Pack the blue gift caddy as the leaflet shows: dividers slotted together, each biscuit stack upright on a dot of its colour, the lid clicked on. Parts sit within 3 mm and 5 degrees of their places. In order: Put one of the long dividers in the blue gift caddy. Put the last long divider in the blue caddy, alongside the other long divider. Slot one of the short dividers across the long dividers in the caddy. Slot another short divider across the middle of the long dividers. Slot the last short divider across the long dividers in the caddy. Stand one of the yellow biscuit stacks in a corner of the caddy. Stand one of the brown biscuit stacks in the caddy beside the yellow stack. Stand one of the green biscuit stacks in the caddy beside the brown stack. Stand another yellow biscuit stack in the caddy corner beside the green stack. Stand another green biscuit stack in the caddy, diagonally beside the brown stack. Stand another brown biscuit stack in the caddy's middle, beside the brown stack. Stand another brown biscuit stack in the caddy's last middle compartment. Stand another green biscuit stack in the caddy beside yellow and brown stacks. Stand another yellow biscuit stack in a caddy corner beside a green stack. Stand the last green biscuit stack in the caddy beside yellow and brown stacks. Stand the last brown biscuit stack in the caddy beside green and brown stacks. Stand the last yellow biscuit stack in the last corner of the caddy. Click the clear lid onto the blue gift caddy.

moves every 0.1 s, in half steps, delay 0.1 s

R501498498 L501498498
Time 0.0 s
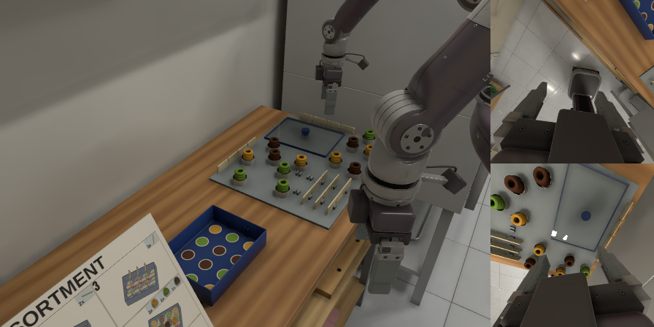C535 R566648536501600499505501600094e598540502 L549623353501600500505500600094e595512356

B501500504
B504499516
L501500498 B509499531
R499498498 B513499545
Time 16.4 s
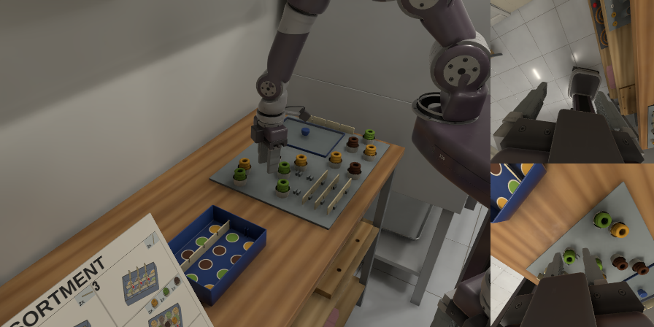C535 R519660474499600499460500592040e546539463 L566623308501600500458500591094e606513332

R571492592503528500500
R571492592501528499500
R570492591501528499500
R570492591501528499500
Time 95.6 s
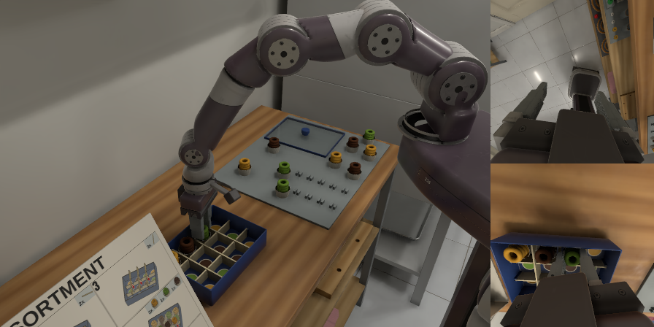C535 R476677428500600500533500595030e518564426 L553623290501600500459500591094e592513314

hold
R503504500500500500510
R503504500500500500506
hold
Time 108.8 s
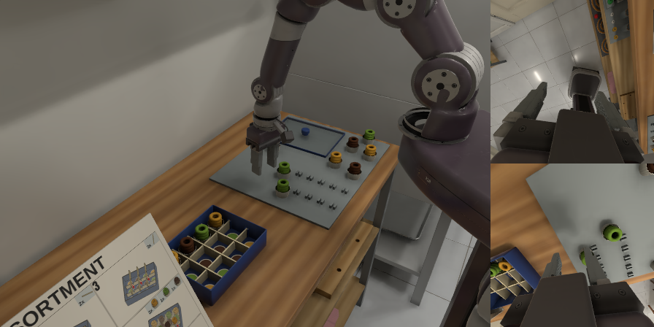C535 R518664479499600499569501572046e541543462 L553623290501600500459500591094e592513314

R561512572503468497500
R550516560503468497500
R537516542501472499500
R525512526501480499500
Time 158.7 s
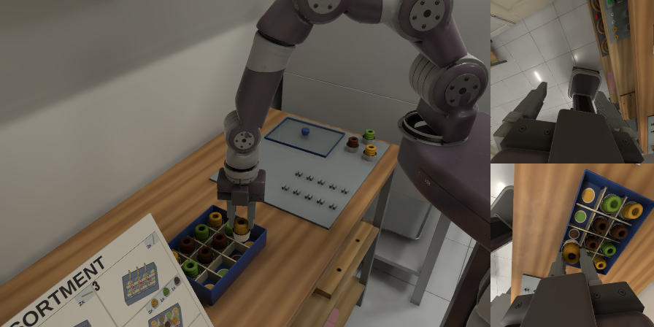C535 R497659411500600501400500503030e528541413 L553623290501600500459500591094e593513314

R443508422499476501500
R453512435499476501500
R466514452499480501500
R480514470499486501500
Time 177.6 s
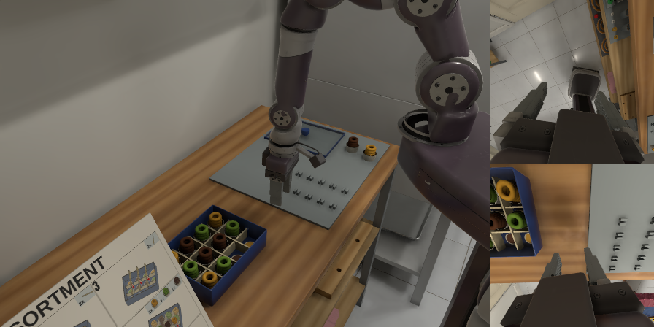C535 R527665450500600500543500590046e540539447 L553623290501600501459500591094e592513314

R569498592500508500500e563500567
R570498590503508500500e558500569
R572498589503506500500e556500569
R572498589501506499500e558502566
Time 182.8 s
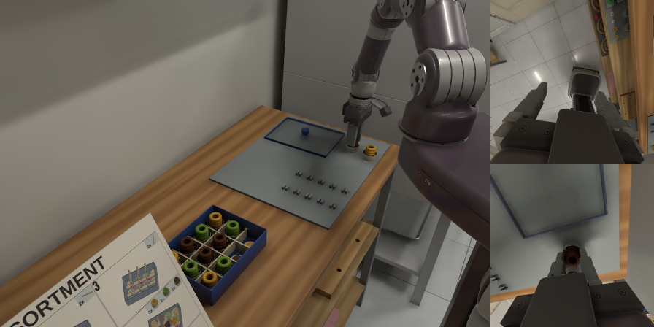C535 R588675528500600500560500580030e589558493 L553623290501600500459500591094e592513314

R501456499
R499450496
R486442483500498500500
R473440465500496500500
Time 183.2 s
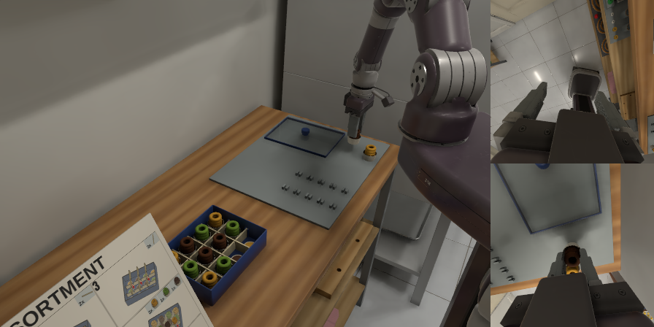C535 R587667528500600500560500580030e589552491 L553623290501600500459500591094e592513314

R454456439500494500500
R439476420497494500500
R433490410497494500500
R431496408499494501500
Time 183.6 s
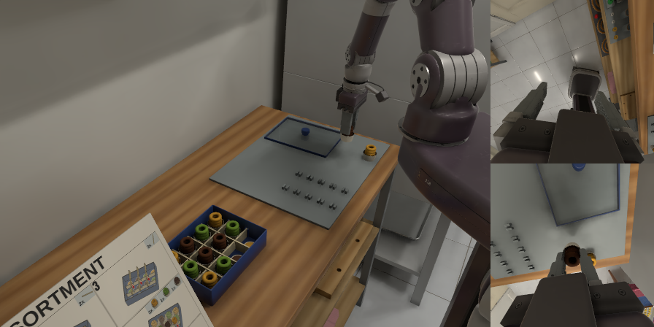C535 R575659512501600501557499582030e581539482 L553623290501600500459500591094e592513314

R431498408499492501500
R433498410499492501500
R431500408499494501500
R431500408499494501500
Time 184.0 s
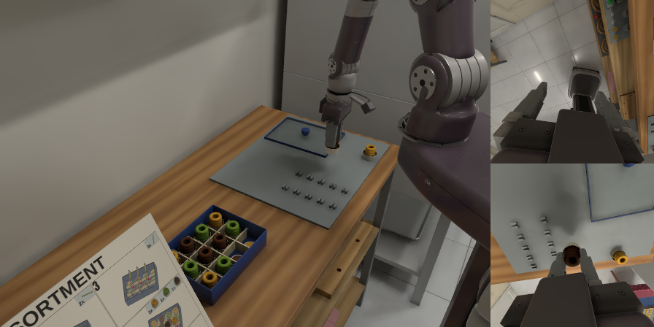C535 R563659496501600501553499585030e573536475 L553623290501600500459500591094e592513314

R431498408497494503500
R433498407497494503500
R433500407499492501500
R431500408499492501500
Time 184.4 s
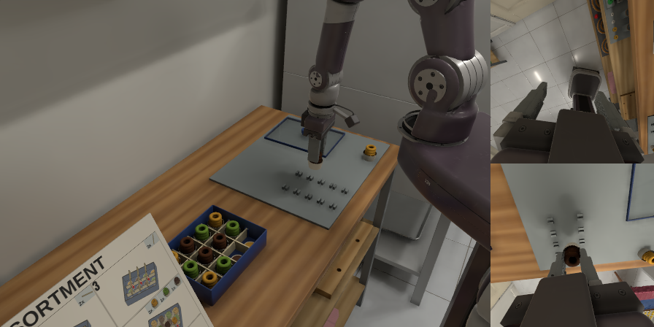C535 R548659478501600501549499587030e561534465 L553623290501600500459500591094e592513314

R431498408499494501500
R433500407497494503500
R433500407497492503500
R433500407499492501500
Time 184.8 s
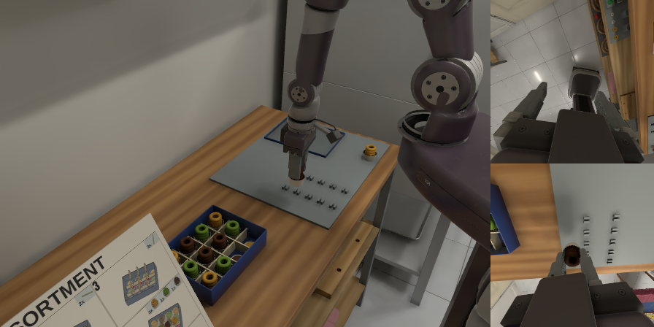C535 R532659457500600501544499590030e547534448 L553623290501600500459500591094e592513314

R431498408499494501500
R431498408497494503500
R433500407496494501500
R433500407497492500500
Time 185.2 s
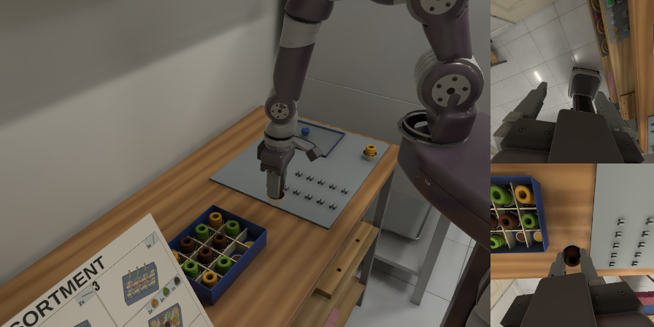C535 R517659438500600501540499592030e539536433 L553623290501600500459500591094e592513314

R433502407499492501500
R433504410497494503500
R442510420497494503500
R451514433497494500500
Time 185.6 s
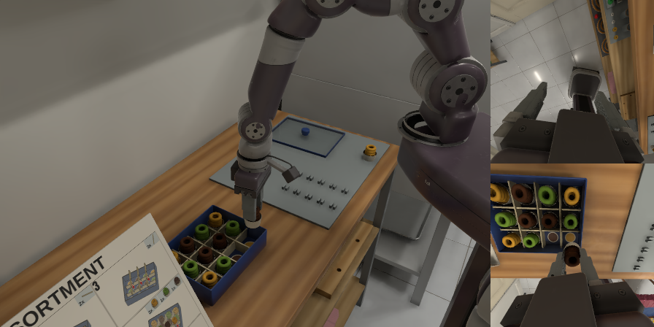C535 R503660421500600501535499594030e533540421 L553623290501600500459500591094e592513314

R466514452499494501500
R477512469499496501500
R488506484
R497502494
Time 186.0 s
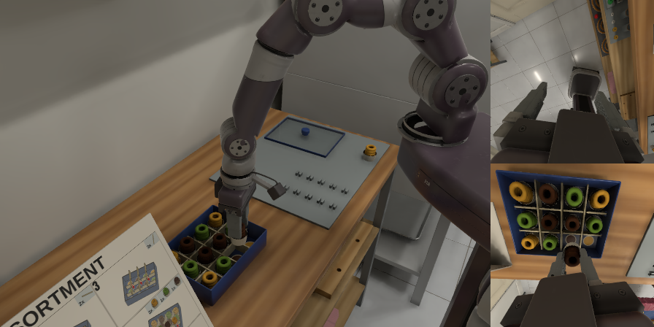C535 R498662414500600500533499594030e531543417 L553623290501600500459500591094e592513314

hold
hold
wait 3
R503498503
hold
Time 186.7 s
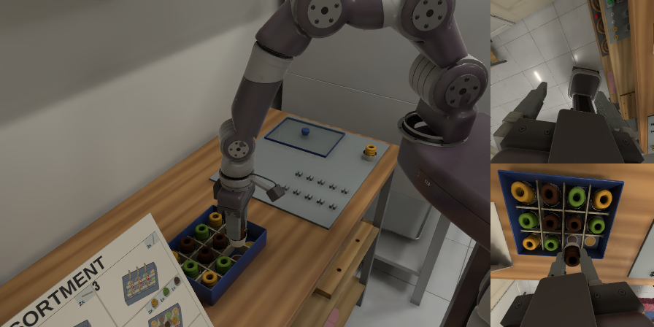C535 R498663413500600500533500594030e530544416 L553623290501600500459500591094e592513314

hold
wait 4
R503506500
R504516499500498500500
R504532499
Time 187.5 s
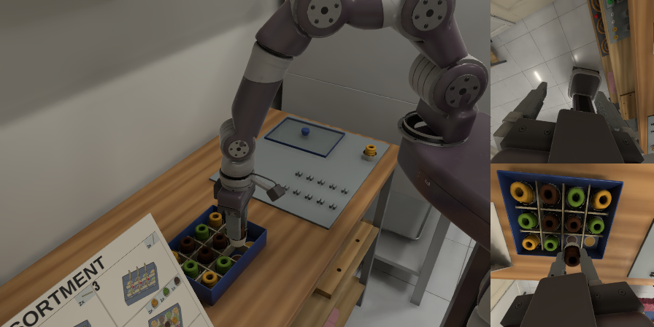C535 R498664414500600500533500595030e530545416 L553623290501600500459500591094e592513314

R503542500
R501546501
R500542500
R503534500
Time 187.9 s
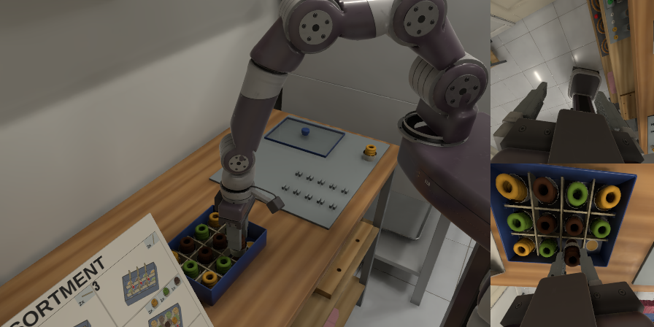C535 R498672413501600500532500595030e527551416 L553623290501600500459500591094e592513314

R503524500
hold
R503502500
hold
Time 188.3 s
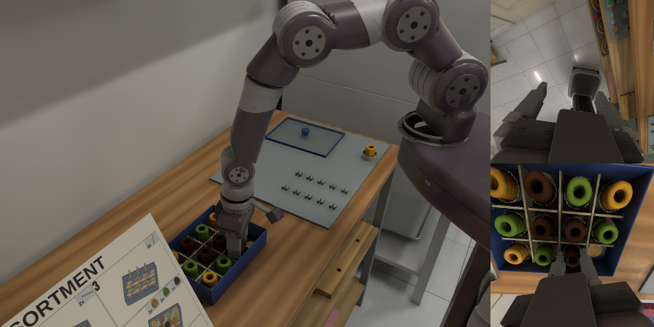C535 R498677413500600500532500595030e525556416 L553623290501600500459500591094e592513314

hold
R503500500500500500510
R503500500500500500506
hold
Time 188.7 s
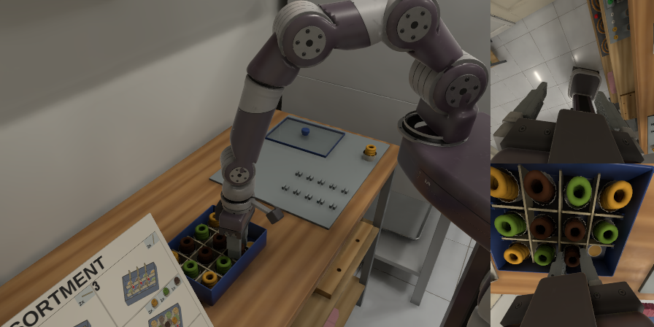C535 R498677413500600500532500595040e525556416 L553623290501600500459500591094e592513314

hold
hold
hold
R503466500
R504438504500500500510
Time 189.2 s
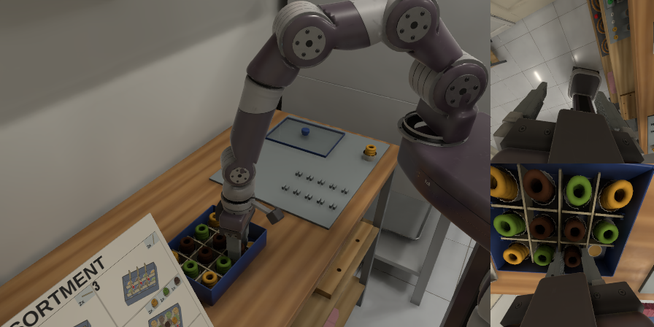C535 R498675413500600500532500595036e526554416 L552623290501600500459500591094e592513314

R520436522500502500500
R542454543
R560474562500502500500
R569488575500504500500
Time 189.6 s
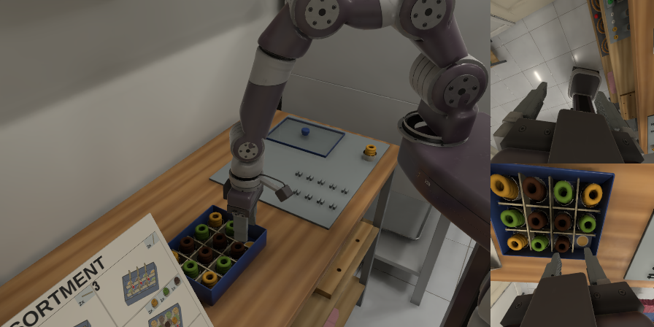C535 R505665421499600500533500594046e532543421 L553623290501600501459500591094e592513314

R575496581
R578498581501504499500
R578500581501504499500
R576498579501504499500
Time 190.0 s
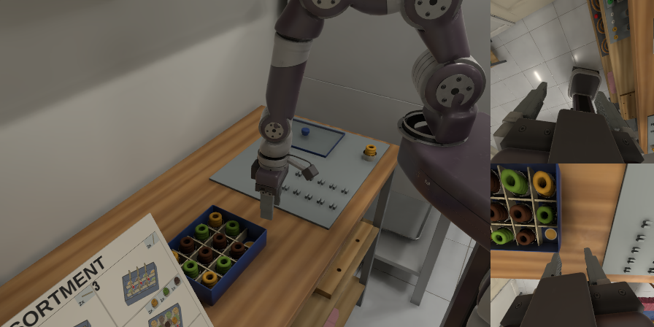C535 R519665435499600500535500594046e536541431 L553623290501600500459500591094e592513314

R576498579501504499500e544496565 Le500498500
R578498581e561500560 Le499498499
R576498582500504500500e570502558 Le497500497
R576496582e574502554 Le497500500
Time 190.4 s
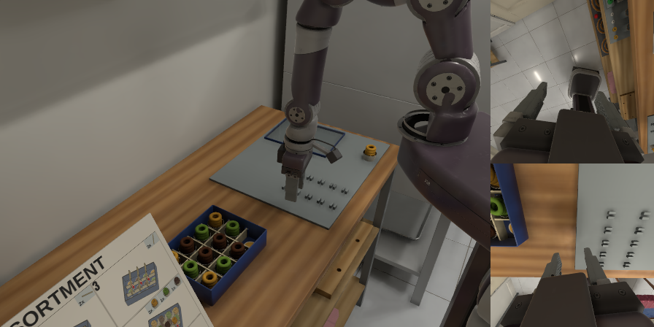C535 R535665452500600500537500593046e544539445 L553623290501600501459500591094e592513314

R575498581501504499500e567500555
R578498581501504499500e557498559
R578498581501504499500e559500560
R578498583e565500555
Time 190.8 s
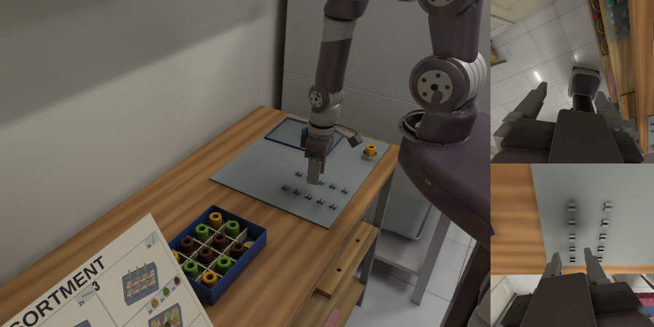C535 R552665470500600499540501591046e561539460 L553623290501600501459500591094e592513314

R581500581501504499500e563504553
R581498581e563506548
R579498579501504499500e562506543
R579498579503504497500e559508538 Le501498501
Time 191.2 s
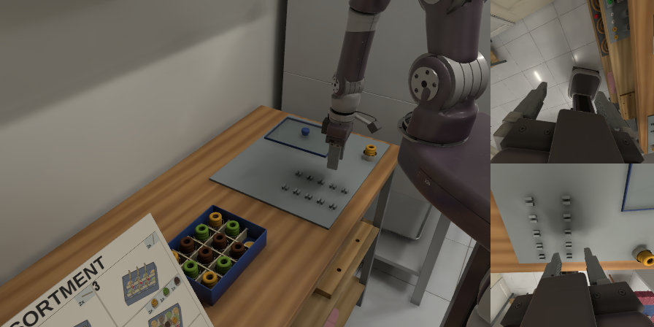C535 R568665486499600499543502590046e575541470 L553623290501600500459500591094e592513314

R578498581503504497500
R578500581
R578502581501504499500
R578504578501504499500
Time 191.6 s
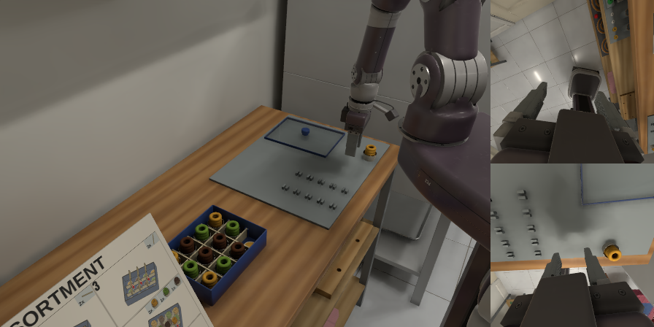C535 R583665503499600499545501589046e587544478 L553623290501600500459500591094e592513314

R570508569501504499500
R557512556503504497500
R541514541
R527512526
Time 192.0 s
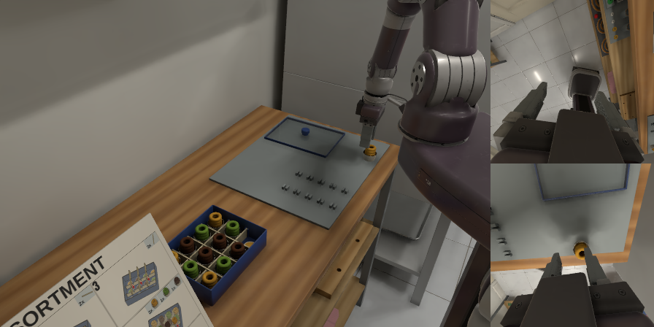C535 R595668515499600500547501588046e594549484 L553622290501600500459500591094e592513314

R514508512
hold
R501498501
hold
